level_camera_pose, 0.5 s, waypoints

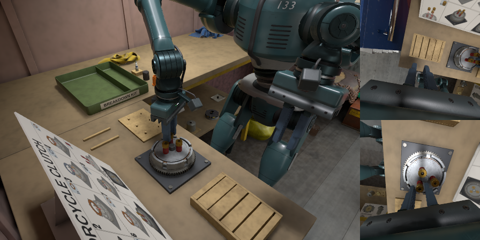R -34 422 517, -2 100 0, -44 0 -90, 24. L 201 296 343, -19 97 -17, -67 0 74, 18. Base. Camera 515, -1 58 81, 100 1 0
R492605379498600500456500410024 L550574336481597483433500574018 B500500500

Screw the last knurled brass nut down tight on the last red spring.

R492605379499600500563501423024 L550574336481597483433499574018
